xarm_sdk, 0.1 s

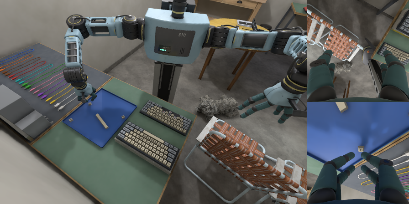R 344 -446 60, -23 -10 -97, 43 -90 -1, 13, tips 18 -15 131, 19 15 131, -19 15 131, -19 -15 131. L 496 339 299, 0 0 -100, 0 -100 0, 112, tips 19 66 131, 19 -66 131, -19 -66 131, -19 66 131. Base. Camera 834 -35 688, -64 -4 -77, -13 99 6
right.set_servo_cartesian([343.8, -445.6, 59.6, -179.5, 14.7, 25.4])
right.set_gripper_position(101)
right.move_thumb(18.4, -14.5, 130.8)
right.move_index(18.6, 15.0, 131.2)
right.move_middle(-18.6, 15.2, 131.0)
right.move_ring(-18.6, -14.9, 131.0)
left.set_servo_cartesian([496.3, 338.8, 298.6, 180.0, 0.1, 0.0])
left.set_gripper_position(850)
left.move_thumb(18.6, 66.1, 131.0)
left.move_index(18.6, -66.1, 131.0)
left.move_middle(-18.6, -66.1, 131.0)
left.move_ring(-18.6, 66.1, 131.0)
base.move(0.0, 0.0, 0.0)

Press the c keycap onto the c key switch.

right.set_servo_cartesian([342.4, -459.2, 54.5, -180.0, 14.8, 28.6])
right.move_thumb(18.4, -15.3, 130.8)
right.move_index(18.6, 15.4, 131.1)
right.move_middle(-18.6, 15.5, 131.0)
right.move_ring(-18.6, -14.8, 131.1)
left.set_servo_cartesian([496.3, 339.1, 298.4, 180.0, 0.2, 0.0])
